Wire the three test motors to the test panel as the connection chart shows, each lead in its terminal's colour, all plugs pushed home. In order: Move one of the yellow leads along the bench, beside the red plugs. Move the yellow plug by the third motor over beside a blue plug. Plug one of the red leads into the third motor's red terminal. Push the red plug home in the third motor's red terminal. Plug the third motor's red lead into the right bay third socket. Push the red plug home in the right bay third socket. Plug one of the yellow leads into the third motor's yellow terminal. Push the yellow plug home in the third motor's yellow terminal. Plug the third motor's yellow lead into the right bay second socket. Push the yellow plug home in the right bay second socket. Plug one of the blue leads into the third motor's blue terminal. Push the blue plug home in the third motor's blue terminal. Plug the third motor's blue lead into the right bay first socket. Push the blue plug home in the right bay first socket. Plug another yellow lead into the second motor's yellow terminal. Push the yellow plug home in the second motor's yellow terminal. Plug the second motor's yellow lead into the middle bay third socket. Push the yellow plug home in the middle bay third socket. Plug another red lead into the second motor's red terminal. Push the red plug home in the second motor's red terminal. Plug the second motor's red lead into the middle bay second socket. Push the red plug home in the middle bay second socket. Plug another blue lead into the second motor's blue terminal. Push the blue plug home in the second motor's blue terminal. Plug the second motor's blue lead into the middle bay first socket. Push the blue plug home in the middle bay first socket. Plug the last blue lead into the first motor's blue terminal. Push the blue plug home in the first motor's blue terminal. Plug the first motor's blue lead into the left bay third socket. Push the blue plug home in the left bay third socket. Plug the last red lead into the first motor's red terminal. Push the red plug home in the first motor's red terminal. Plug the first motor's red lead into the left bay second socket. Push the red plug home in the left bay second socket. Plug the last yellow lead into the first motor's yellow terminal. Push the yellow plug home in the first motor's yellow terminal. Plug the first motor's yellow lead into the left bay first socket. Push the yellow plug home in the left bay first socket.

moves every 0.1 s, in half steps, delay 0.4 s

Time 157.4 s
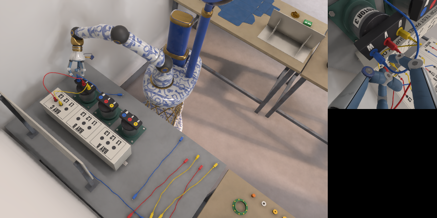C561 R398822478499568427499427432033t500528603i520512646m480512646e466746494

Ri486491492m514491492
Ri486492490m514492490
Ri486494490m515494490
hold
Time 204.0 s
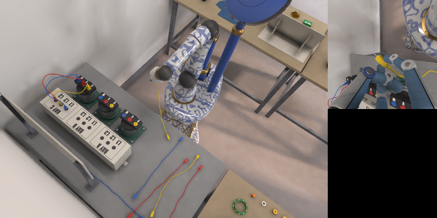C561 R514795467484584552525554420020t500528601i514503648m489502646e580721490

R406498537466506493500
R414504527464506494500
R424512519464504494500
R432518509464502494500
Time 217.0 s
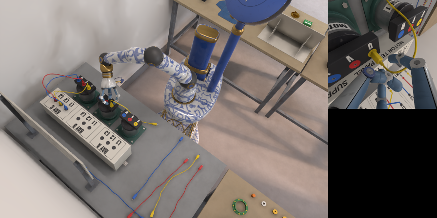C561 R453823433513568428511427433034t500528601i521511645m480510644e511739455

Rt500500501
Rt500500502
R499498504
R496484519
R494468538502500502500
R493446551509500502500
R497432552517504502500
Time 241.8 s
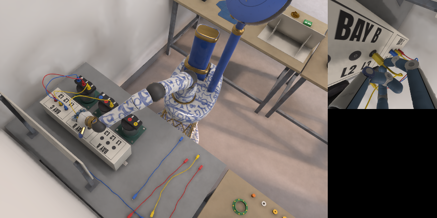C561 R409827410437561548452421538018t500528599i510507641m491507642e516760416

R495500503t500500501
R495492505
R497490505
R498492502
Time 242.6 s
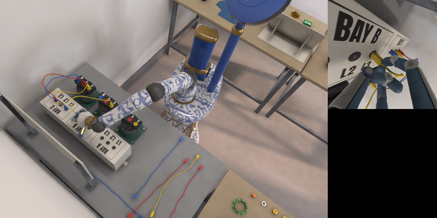C561 R409827410437561548452421538015t500528600i510502641m491502640e515760416

hold
hold
R502496500
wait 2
Rt500500502i505503500m493504502
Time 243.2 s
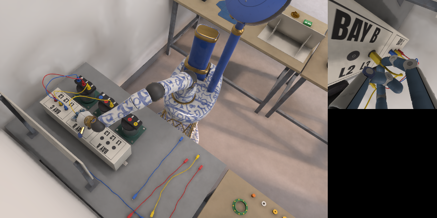C561 R409826410438562548451421538015t500528599i509501640m491500640e515760416

Rt500500503i507504499m493504499
hold
Rt500500499i507505500m493505500
Ri508507505m491508505
Rt500500498i503505505m496506505
Ri500503503m499503503
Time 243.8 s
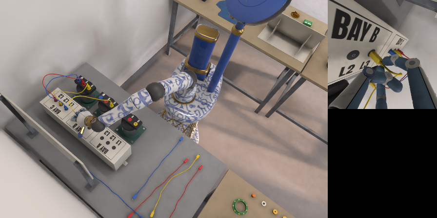C561 R409826410437561548451421538020t500528602i513503639m487503640e515760416

Ri499502503m500502503
Rt500500501i500502503
Rm500501502
Rt500500502
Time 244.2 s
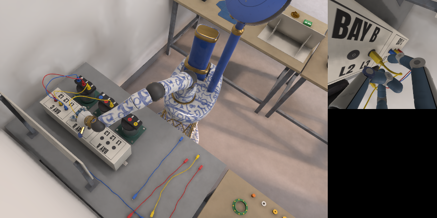C561 R409826410438562548451421538032t500528600i519510644m480510644e515760417

Rt500500502
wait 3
R500502502
hold
R500500500
hold
hold
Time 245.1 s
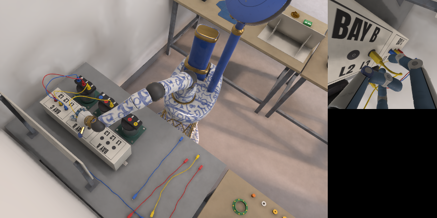C561 R409826410438562548451421538033t500528603i520512647m480511646e515760416

R516484488
R532464477500500498500
R546444467494500493500
R551434462489498486500
R564440457485492481500
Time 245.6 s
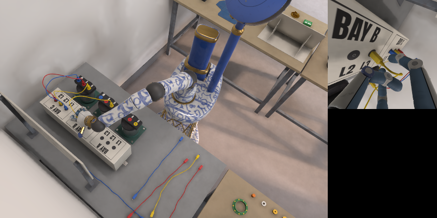C561 R409826410438562548451421538033t500528603i520512647m480511646e516759416

R577456452485484477500
R587474448486478474500
R589486447486474472500
R590492445486472472500
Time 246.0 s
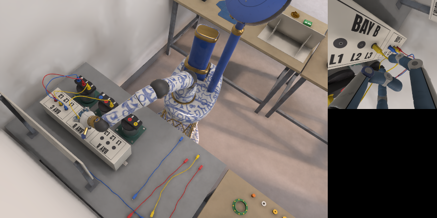C561 R417816404440566545447425540033t500528603i520512647m480511646e521752418

R591494447488472472500
R591494447490472472500
R591494447491474469500
R591498449491474469500
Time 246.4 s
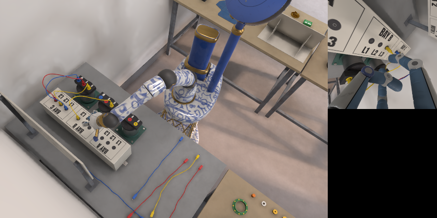C561 R435810393447580529430440538033t500528603i520512647m480511646e529740425

R590502451493472469500
R590506455495472468500
R593510457495472470500
R592518461497472470500e495498507
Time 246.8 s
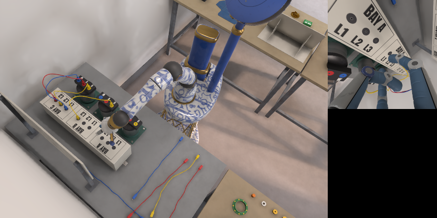C561 R457809380461592511412460525033t500528603i520512647m480511646e536733431

R593522467499472469500
R592528471501472469500
R594532473501472469500
R595538475503472469500
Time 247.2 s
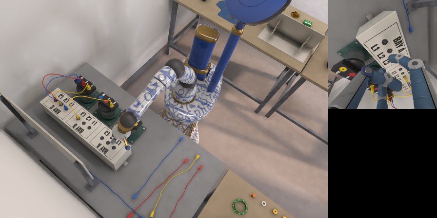C561 R474810371477597502403477509033t500528603i520512647m480511646e537732433

R594542479505474468500
R594544481506472470500
R597546482508472472500
R596544481508472472500
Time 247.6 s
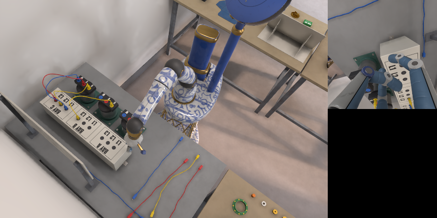C561 R494815365497600500401497489033t500528603i520512647m480511646e536732432

R594544481510474471500
R593546483512474473500
R595546483514472472500
R593546483515472474500
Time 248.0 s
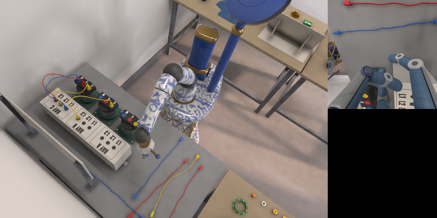C561 R518825360519598508408521467033t500528603i520512647m480511646e535737425

R591546486515474474500
R592548490517476476500
R588552492518476478500
R575560497514480480500
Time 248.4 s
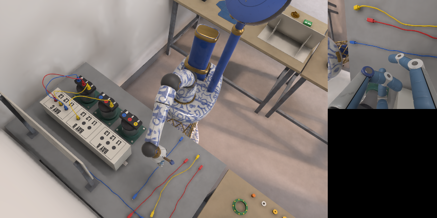C561 R538835357535591522422542453033t500528603i520512647m480511646e533747414

R561566505511486485500
R540564512506492492500e499544476
R523552511
R508530508
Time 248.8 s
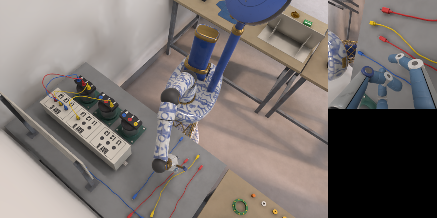C561 R557845355544581540440559447033t500528603i520512647m480511646e536761402

hold
hold
hold
R508508510
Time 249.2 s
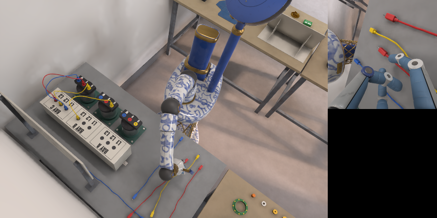C561 R564857357546576546446565446033t500528603i520512647m480511646e536767399

R519518520
R521524522
R517524519
R514522515
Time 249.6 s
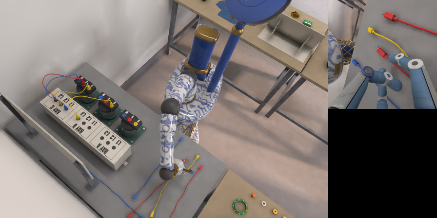C561 R565858358546577545445564446033t500528603i520512647m480511646e535767399

R511520512
R506512507
hold
Rm500500501
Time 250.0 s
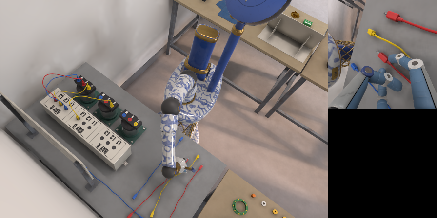C561 R569863362545577545445564446033t500528603i520512647m480511646e536766399

Ri500502501
Ri495499501m507496501
Ri489495498m515492493
hold
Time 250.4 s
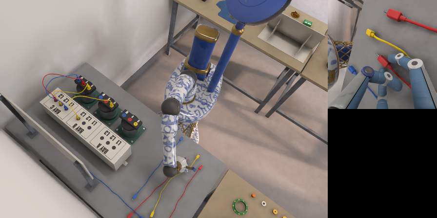C561 R570865363545577545445564446032t500528603i520511646m481511647e536767399

Rm510495493
Rm506499497
Rm505501498
R500500500
Rt500500498
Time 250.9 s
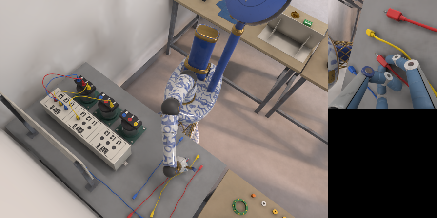C561 R570865363545577545445564446022t500528603i515508647m489504643e536767399

Rm505501498
hold
hold
Ri491496499m510496498
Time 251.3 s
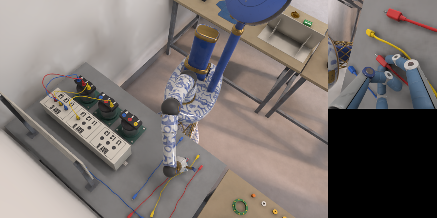C561 R570865363545577545445564446022t500528603i515507647m489504643e536767399

Rt500500501i485493492m514493491
Rt500500502i485493491
Rm514497490
Ri486498493m514501492
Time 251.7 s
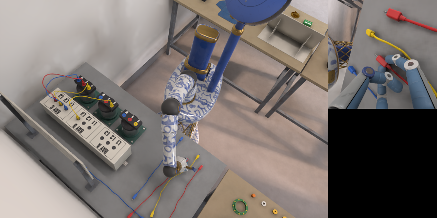C561 R570865363545577545445564446022t500528601i515507647m489505643e536767399

Rt500500498
hold
hold
hold
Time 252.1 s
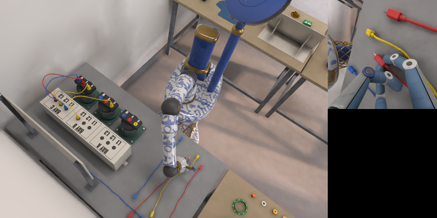C561 R570865363545577545445564446019t500528603i514503645m489499642e536767399

hold
R501474512498498500500
R502446526497496503500
R501420541495494505500
R502406547495492505500
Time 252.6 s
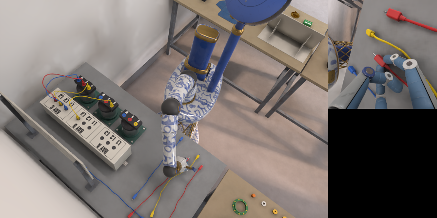C561 R570865363545577545445564446019t500528600i514503645m489500642e536767399

R502400553495490503500
R503402561497488503500
R507406568497488505500
R508410572497488505500
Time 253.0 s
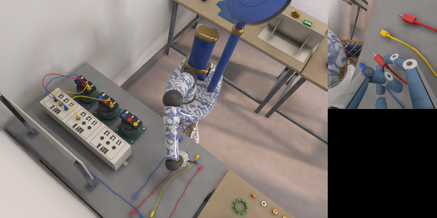C561 R570850370541580544446560442019t500528601i514503645m489501642e538751408

R507414576498486502500
R503416579498484502500
R498418582498484502500
R495420585498482502500
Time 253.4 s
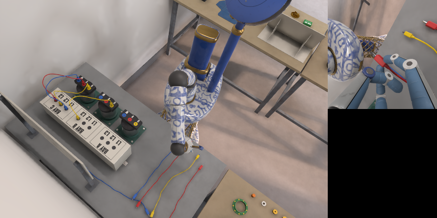C561 R571831384535583543449556435019t500528600i514503645m489501642e544734425

R484426585500478502500
R472434586500476502500
R458444587500474502500
R448452589500470500500
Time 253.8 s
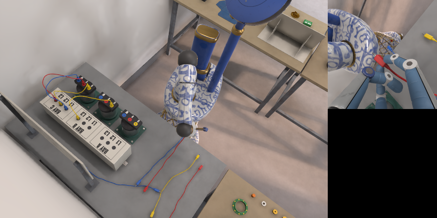C561 R571816399529585544454553428019t500528600i514503645m489501642e551724440

R438460588502468500500
R431468585502466502500
R424478581502466502500
R419486578502466502500
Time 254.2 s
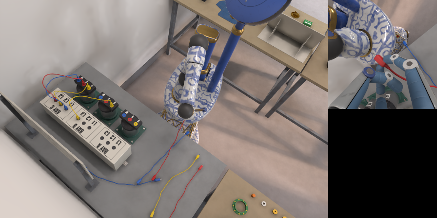C561 R562802420519587546469550419019t500528600i514503645m489501642e567718465

R414490575502468502500
R412492575500468502500e531508528
R412496573498470502500
R411498571497472503500
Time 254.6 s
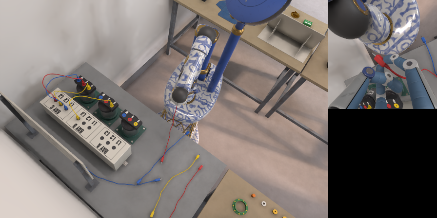C561 R547797437508587549489549414019t500528600i514503645m489501642e576719476

R409502570492476502500
R407504568490478500500
R406506566488480501500
R411506561488484501500
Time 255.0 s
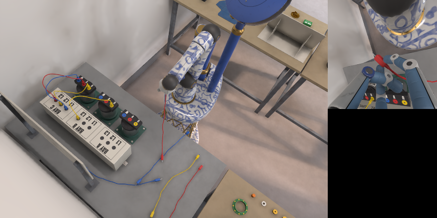C561 R530796450499588547504547412019t500528601i514503645m489501642e581720480

R427506549490488500500
R445504537494490501500
R470502521497494503500
hold
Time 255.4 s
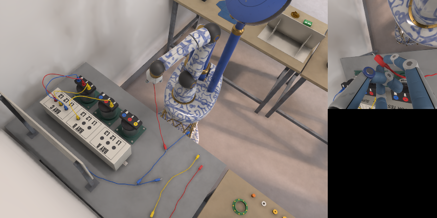C561 R511798464494592539518539410019t500528600i514503645m489501642e581720483

R498500500
hold
hold
hold
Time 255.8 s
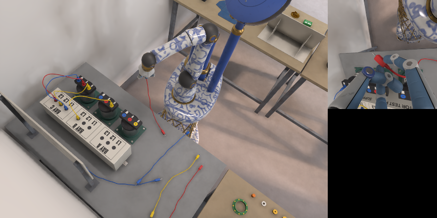C561 R502799470492594533522534409019t500528600i514503645m489501642e578720482

hold
hold
hold
hold
R482492518493502497500
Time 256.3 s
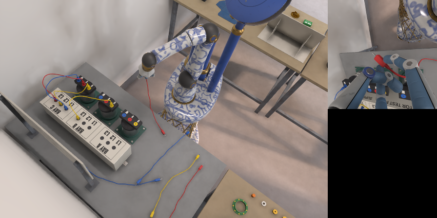C561 R502799470492594534522535409019t500528600i514503645m489501642e579720482

R464482539483504496500
R443478556474506494500
R428478561470510492500
R414486554470516494500
R409494541472520496500
R416504519471520498500
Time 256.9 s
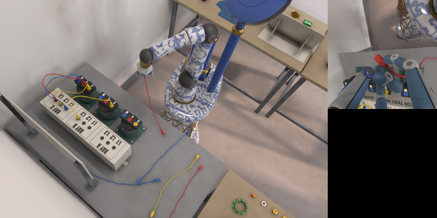C561 R496797475494596526521526406019t500528600i514503645m489501642e575719481

R425512496469518501500
R438520479467516501500
R452524468466514502500
R460526460466512502500
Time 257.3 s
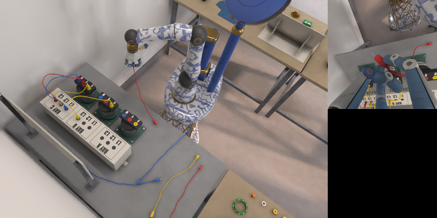C561 R479794485501600504511504401019t500528600i514503645m489501642e555718470

R465528455464512502500
R468530450462510502500
R472530449462510502500
R476530446462510502500
